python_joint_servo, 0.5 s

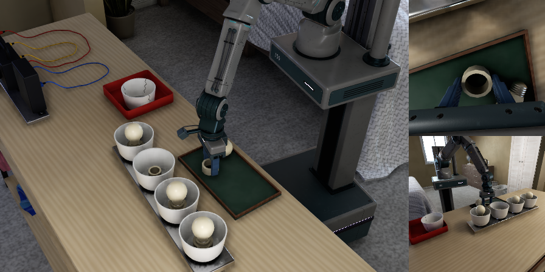R joints -18 57 8 91 -13 33 -142, 573 231 26, 1 0 -100, -7 -100 0, 51. Torso joints 591. Camera 1050 1221 1087, -32 -69 -65, -91 42 0
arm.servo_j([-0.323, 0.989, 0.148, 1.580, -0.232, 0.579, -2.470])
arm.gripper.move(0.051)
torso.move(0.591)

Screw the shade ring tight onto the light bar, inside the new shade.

arm.servo_j([-0.295, 0.835, 0.159, 1.691, -0.270, 0.449, -2.481])
arm.gripper.move(0.046)
